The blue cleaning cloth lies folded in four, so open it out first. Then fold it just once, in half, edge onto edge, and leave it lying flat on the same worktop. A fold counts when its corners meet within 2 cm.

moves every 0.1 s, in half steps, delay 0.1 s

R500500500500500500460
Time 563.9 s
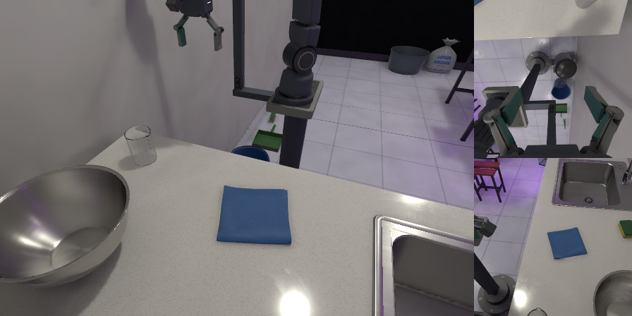C539 R474558440500600500407500537096e545492463

R510504483500508500460
R526510455500520500460
R537518431500528500500
R545524420500532500500
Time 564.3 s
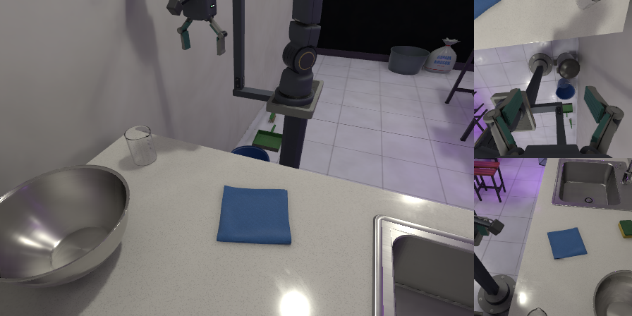C539 R479561431500600501413500549093e546492462

R547528416498536499460
R549530417498538499460
R548534419498536499460
R546538418498536499467
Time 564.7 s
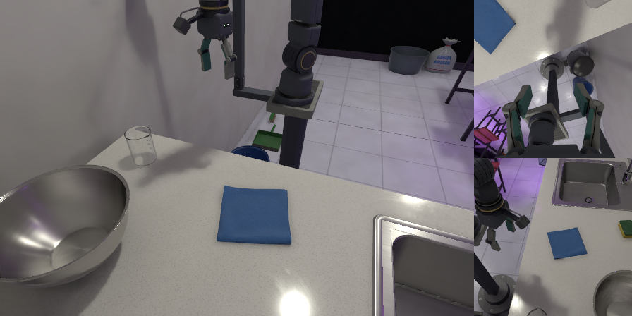C539 R490567413500600501429499571060e544492460

R546540418498536499500
R546542418498536499500
R545544420498536499500
R544546421500538500500
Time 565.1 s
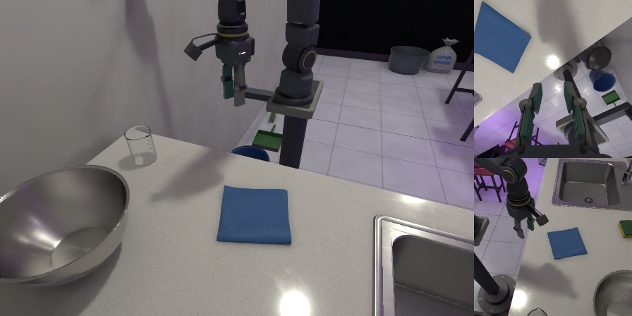C539 R500577395500600500451500587036e538493453

R542552422500536500500
R541556424497536501500
R542558427497534501500
R539562428498534499500
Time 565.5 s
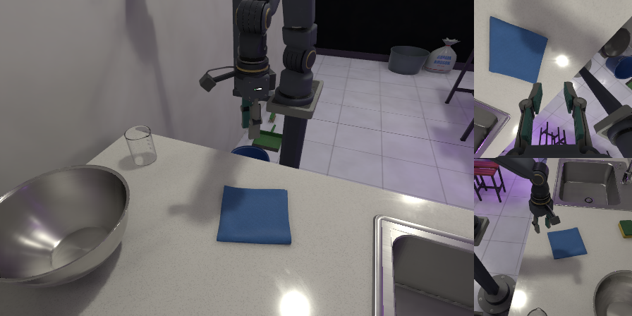C539 R509589378500600501476499597036e531497441

R537566431498534499500
R536568433498532499500
R531566440498528499500
R527562449497526501500
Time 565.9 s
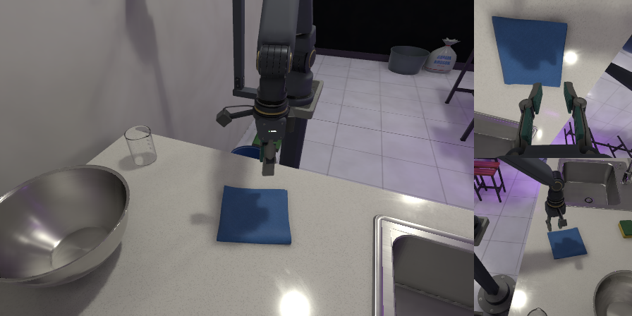C539 R518603364501600501499499600036e527505425

R516542466499518502500
R507518486500508500500
hold
hold
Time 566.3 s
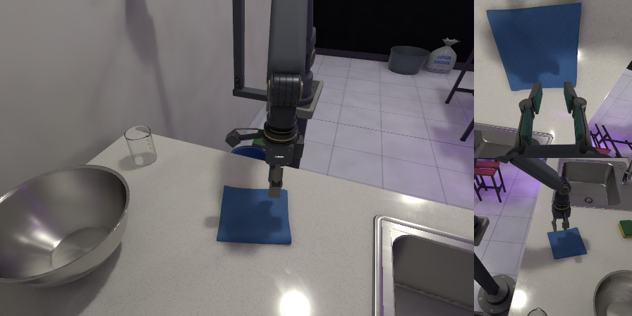C539 R520609360500600501508499600036e528508419

hold
hold
R496526498
R492554498500502500500
R495558502e483524476
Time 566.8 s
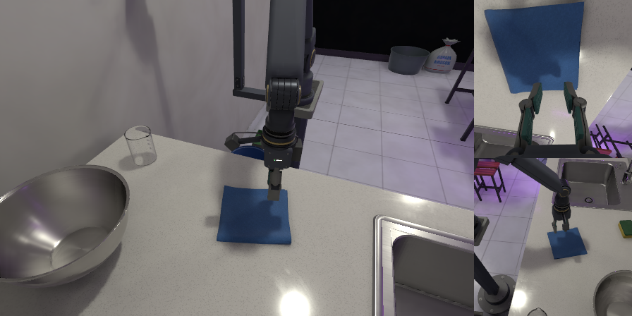C539 R519615359500600501508499600036e526511416

R497548501
R500532500
R500518500
R500510500
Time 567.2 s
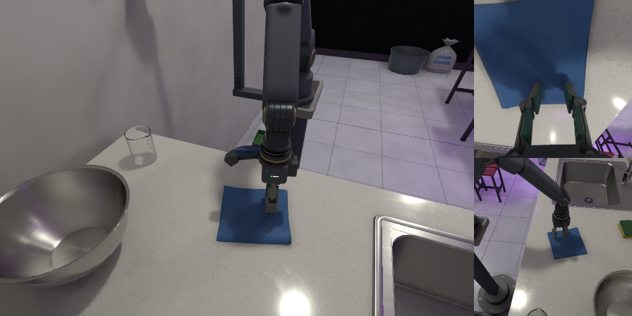C539 R519622359500600501509499600036e524514413

R500508500
R500506500
hold
hold
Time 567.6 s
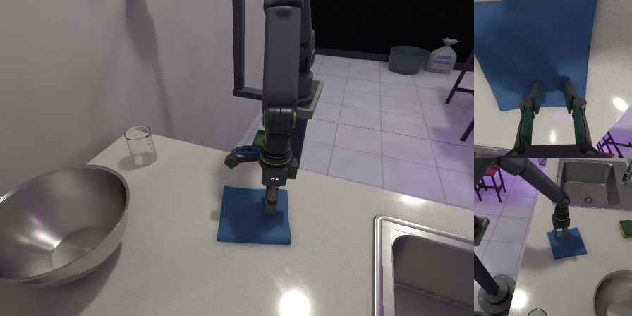C539 R519623359500600500509500600036e524514413

R500504500
hold
R500504500
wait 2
R512504508500504500500
R527504517500510500500
R539504525500514500500
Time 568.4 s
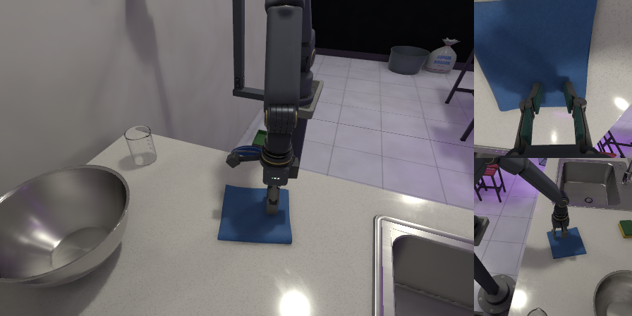C539 R522623361500600500512500599036e526513413

R544504528500518500500
R548504530500518500500
R550504530500518500500
R550504530501518498500
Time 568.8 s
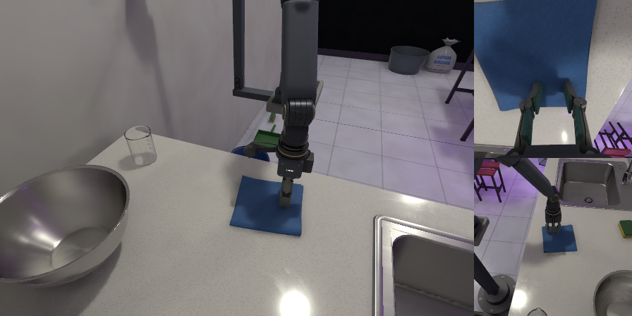C539 R531623367500600499525501597036e533509415

R546504529501518498500
R541504526500516500500
R534504521500514500500
R520504514
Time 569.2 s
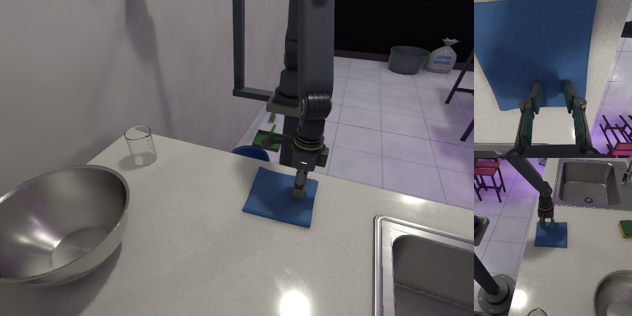C539 R540623372500600499536501593036e538507418

R508504506
hold
hold
R502494501
R500486504503500499490
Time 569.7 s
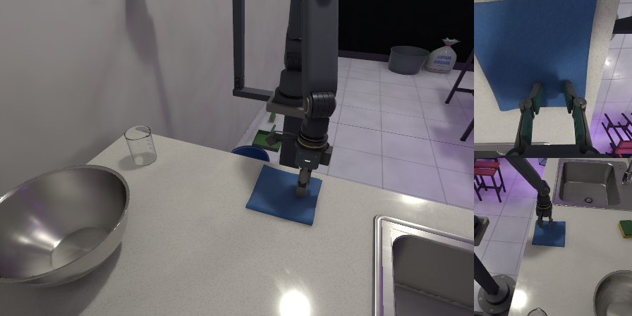C539 R541623373500600499537501593036e539506418

R498484517503498499490
R497486534500494500492
R494492544500492500500
R494500544503494499500
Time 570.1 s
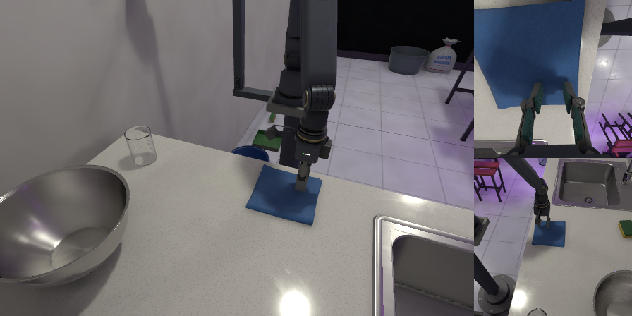C539 R540620378500600500534500594027e539503423

R496508531503496499500
R498514514
R499516506
R500514500
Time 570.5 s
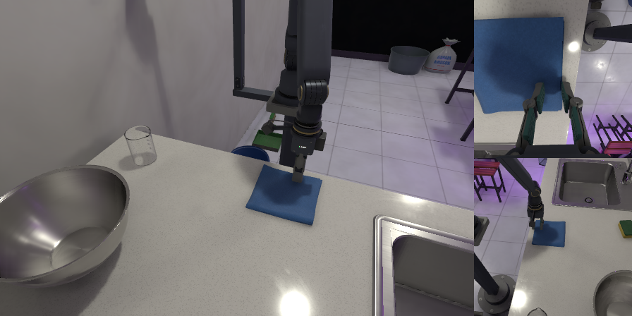C539 R539622384501600501532499595028e538503424

hold
hold
R500504500
hold
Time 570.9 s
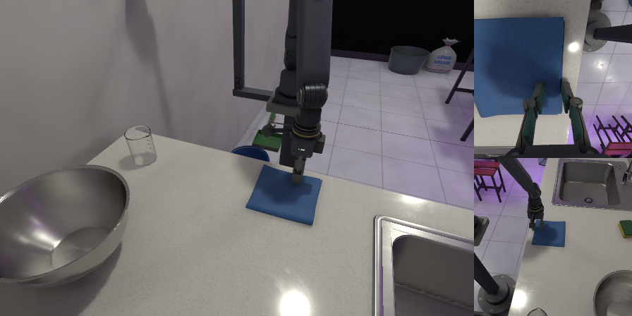C539 R539623383500600501532499595028e538503423

R500502500500500500490
R500502500500500500490
R500504500500500500490
hold
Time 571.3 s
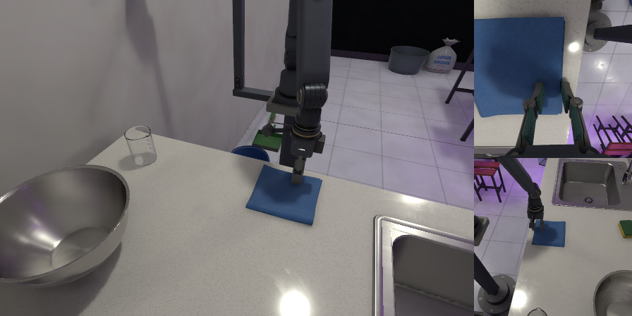C539 R539623383500600501532499595028e538503423

hold
R500502500500500500490
R501504503502500501491
R501504503503500499492
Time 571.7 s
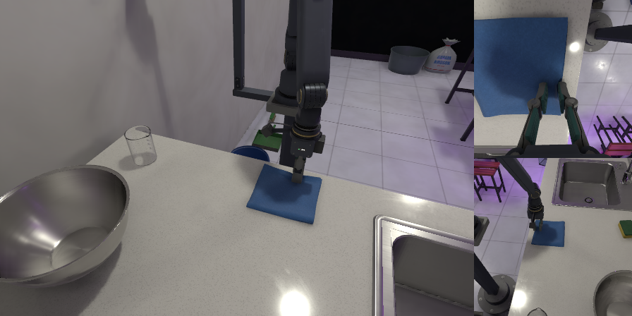C539 R539623383500600500532500595014e539503423

R501502503501500498494
R500502500
R500504500
hold
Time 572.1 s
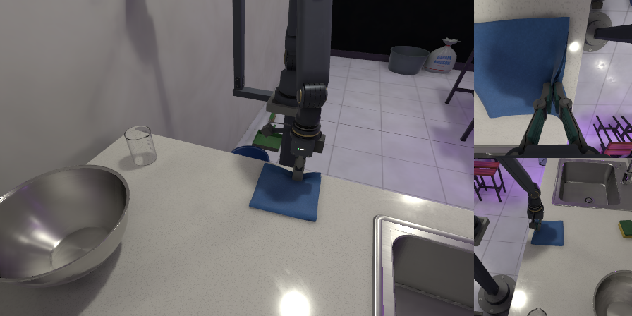C539 R539623383501600501532499595004e538503423

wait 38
R500504500
R499504497
R497504492
R496504489
R496504489
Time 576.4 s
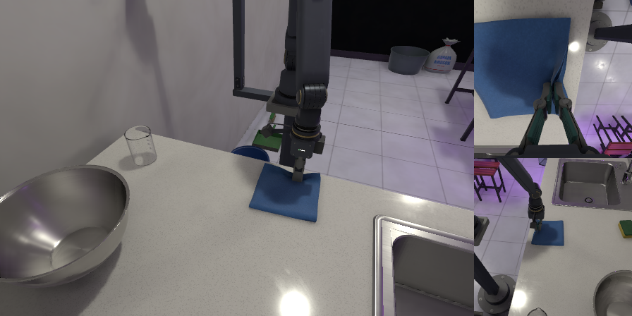C539 R539623382501600501532499595003e538504422

hold
R499502497
R499502497
hold
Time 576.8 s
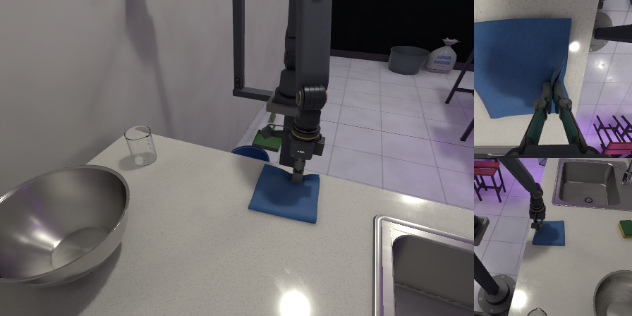C539 R539623381501600501532499595003e538504422

hold
hold
R497490496500502500500
R497476492499506502500
R497464488497508501495e498488523
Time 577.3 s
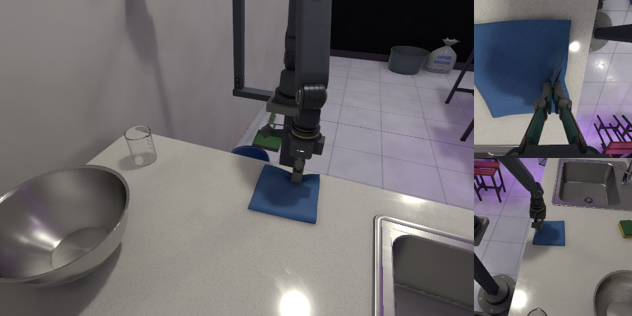C539 R538621380500600501534499594003e538503424

R496462489500508500500
R496476494
R499492497500502500500
hold
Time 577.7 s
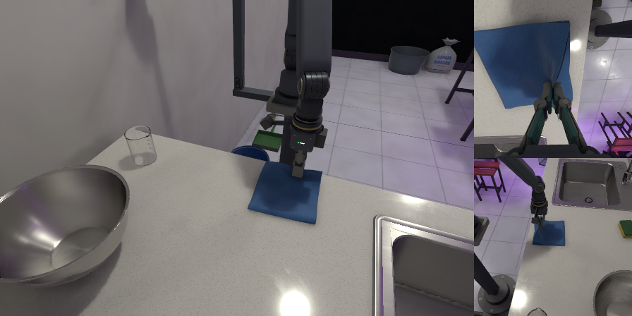C539 R538615379500600500537500593002e538501427

hold
hold
hold
R494466484
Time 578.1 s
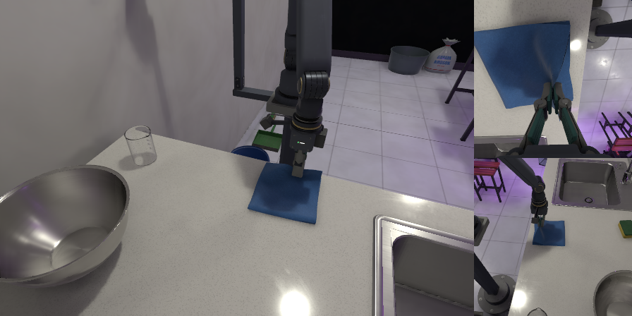C539 R538615379500600500537500593002e538501427

R486434464
R479426448
R472436433
R467452420
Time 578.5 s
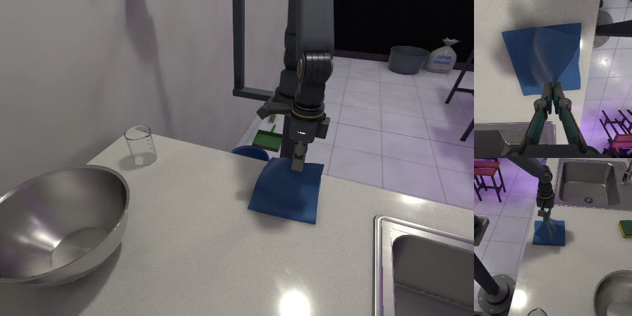C539 R533601368500600500537500593002e537501428

R465468412
R464482409
R463496407
R464514408
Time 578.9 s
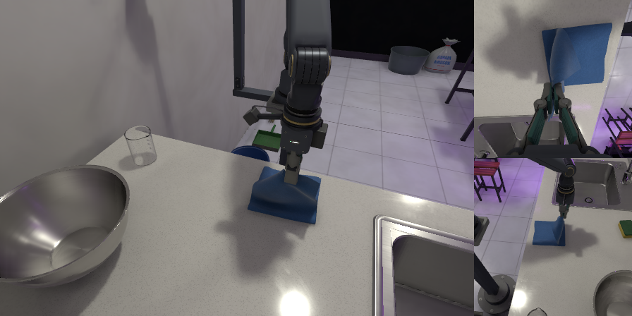C539 R525596348500600501537499593002e533509416

R465530412
R466544417497500501500
R468556423
R473568432
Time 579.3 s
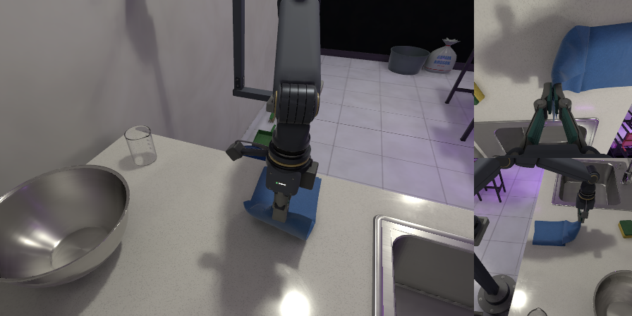C539 R518605330500600501537499593002e529526400

R476574440
R481572451
R486560464497500501524
R493536481
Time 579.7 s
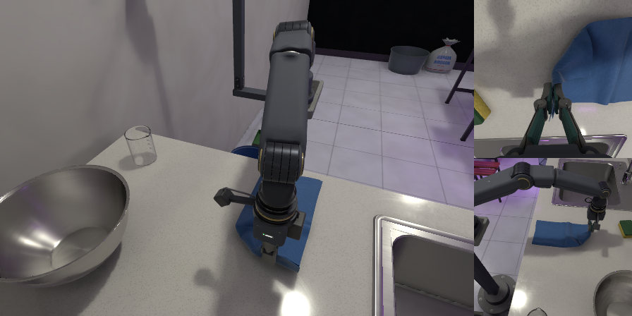C539 R514620319500600501537499593002e527545390

R499512493
hold
hold
hold
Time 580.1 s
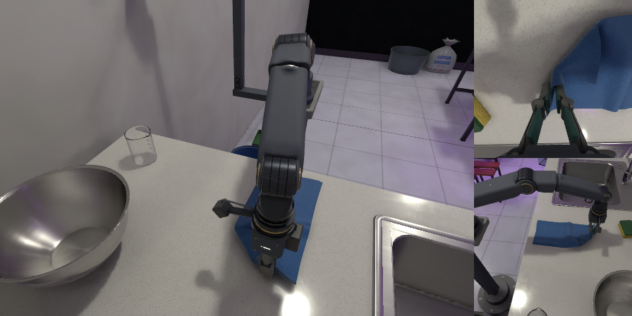C539 R514622318500600500537500593015e527546390

hold
hold
hold
hold
R500474500
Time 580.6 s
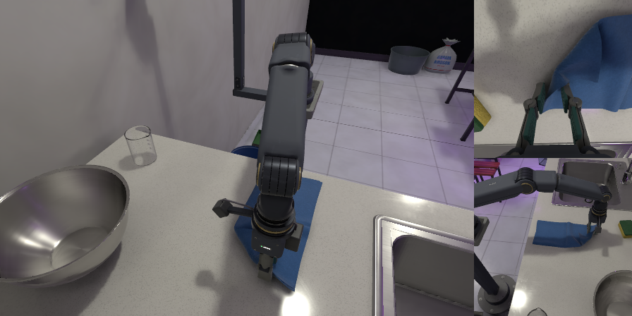C539 R514622318500600500537500593026e527546390

R501450503500498500490
R504452515500484500490
R510468529500472500493e491448527
R514480536500466500500
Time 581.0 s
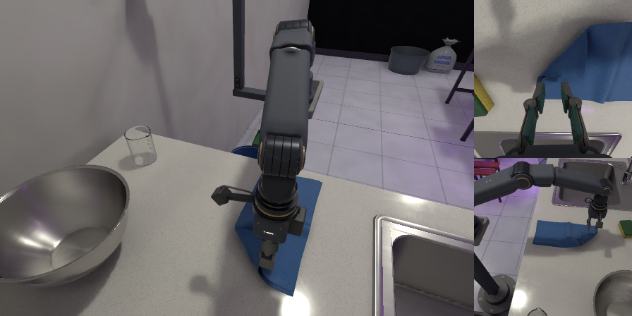C539 R515612322500600500527500596021e527538394

R513488537500464500492
R513492537502464501500
R513496537503464499500
R513502537501466498500
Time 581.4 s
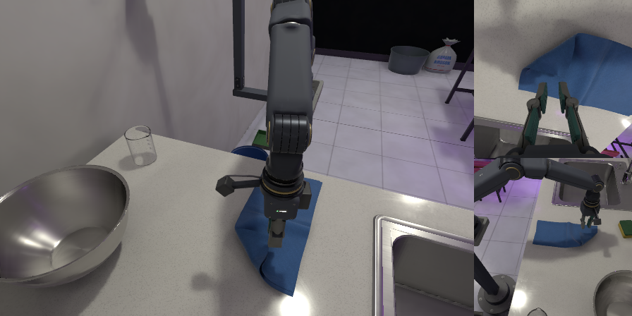C539 R518611330500600500499500600014e526528400

R513506537500466500500
R514512536500464500500
R511518536500466500500
R512530535500468500500
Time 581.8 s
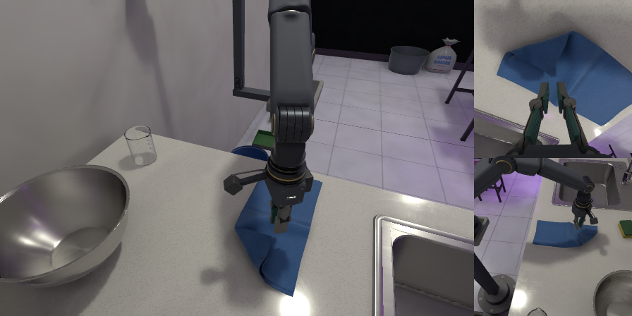C539 R521613338500600499473500596013e525522405

R507538528502472501500
R497544512503484499500
R487540496
R472524484
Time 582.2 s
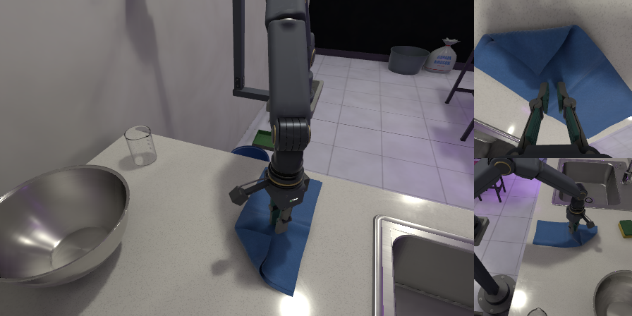C539 R520622341500600500461500592013e523524403

R464508478
R457500475
R453500473
R452500470
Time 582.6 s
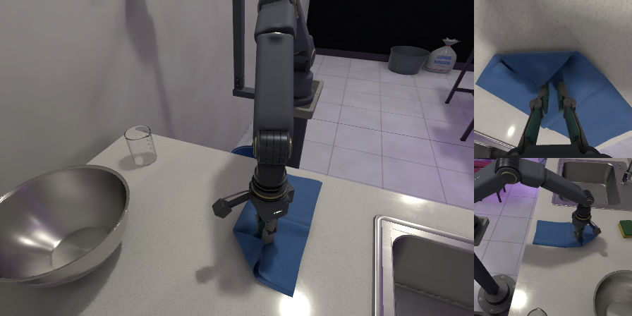C539 R511623336500600501461500592013e519531401

R450500470
R449500471
R453500473
R458500473
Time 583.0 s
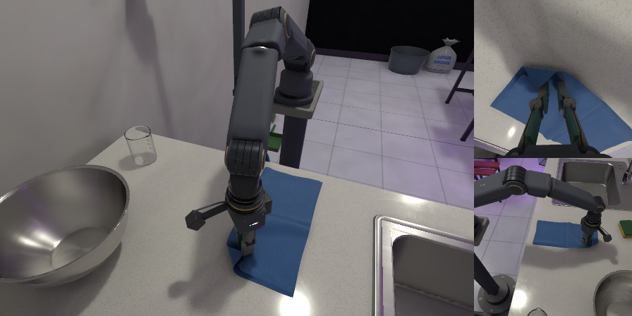C539 R500623329500600501461500592013e515539397

R463502476
R478502485
hold
hold
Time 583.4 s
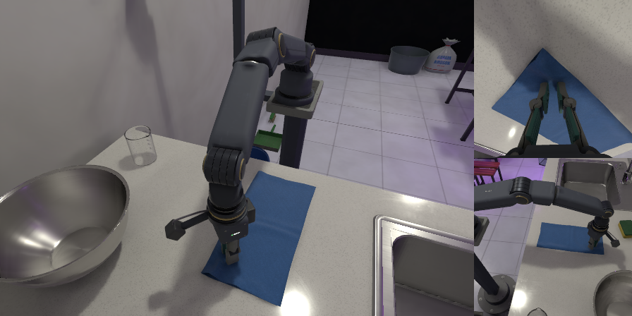C539 R495623326500600501461500592013e514546395

R500500500
R500496500499500502513
R506474505499494502500
R516446512500488500500
R534438532500480500500
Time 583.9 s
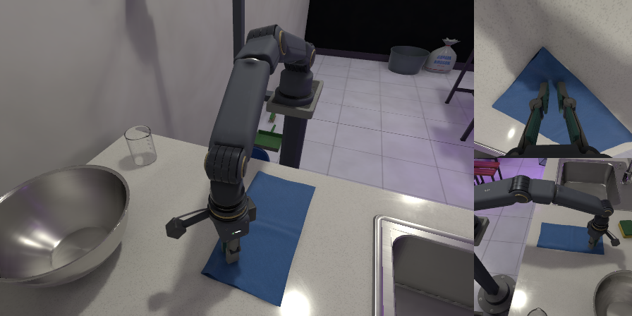C539 R496619327500600500458500591017e515540397

R555446551500472500500e507410550
R570462562501466498500
R579480567501466498500
R583492567500466500500
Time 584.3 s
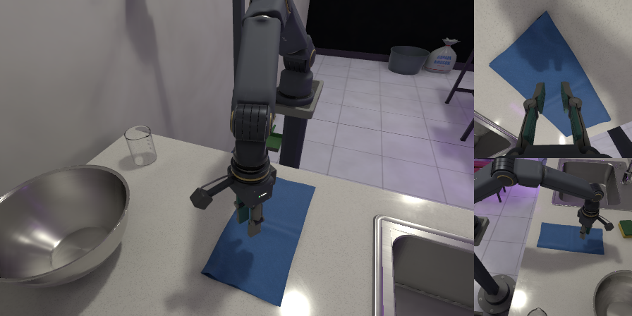C539 R509609338500600500439500579026e518522408

R583496567500468500500
R584498565503468499500
R583500567503468499500
R581508568501468498500
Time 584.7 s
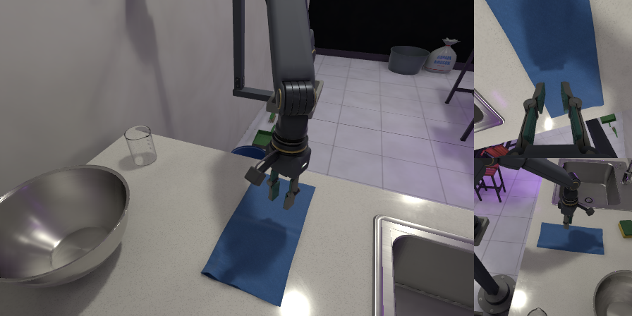C539 R527608353499600500422500562026e525510417

R576518568501470498500
R567526563503472499500
R555528555503476499500
R533518533501486498500
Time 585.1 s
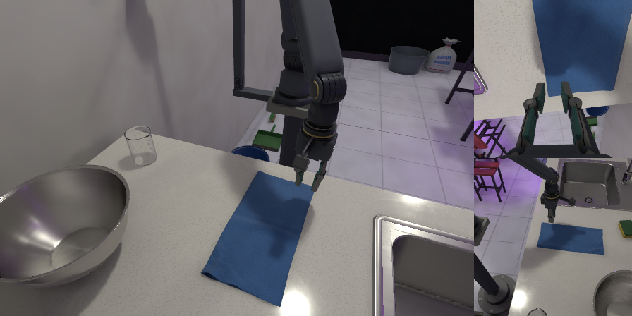C539 R543612367500600500410500543026e531506422

R510508511
hold
hold
R499510511500502500500
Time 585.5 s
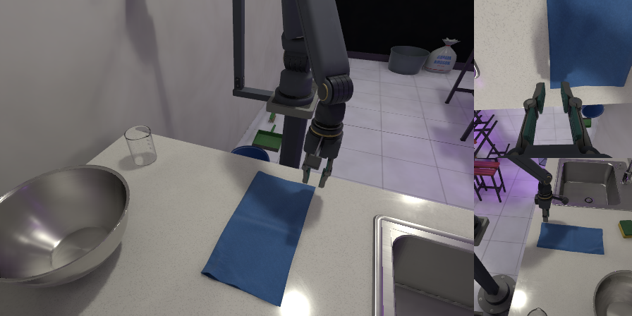C539 R546614370500600500408500540026e531506422

R498522523499504497500
R497528521499504497500
R497528512499504497500
R499524506e490510489
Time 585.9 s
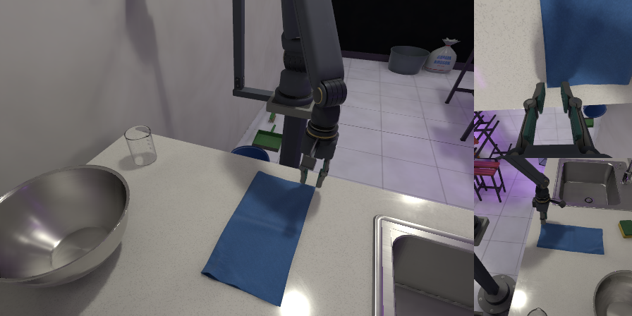C539 R545619373502600499409502542026e530506421

R499520502
R500516500
R500514500
hold
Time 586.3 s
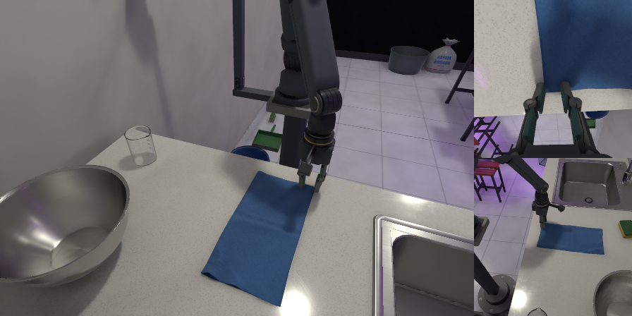C539 R545623374502600499409502542026e529508419

hold
hold
R508504511
R518504522
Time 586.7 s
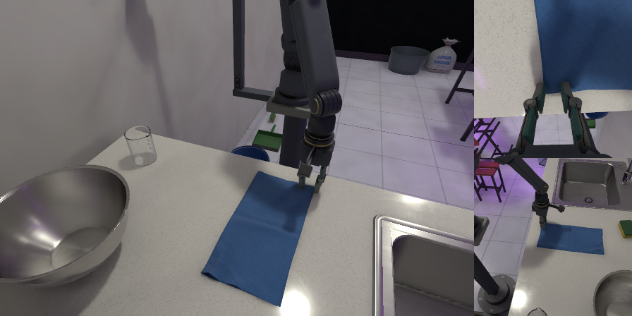C539 R545623374502600499409502542026e530508419

R522504528
R520504527
R513502519
hold
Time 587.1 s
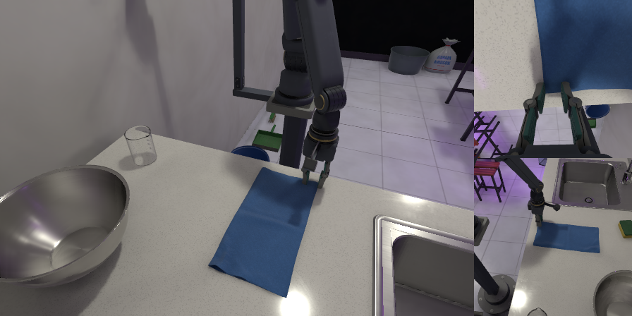C539 R549623379502600499409502542026e533506421

hold
hold
R502504501500500500474
hold
hold
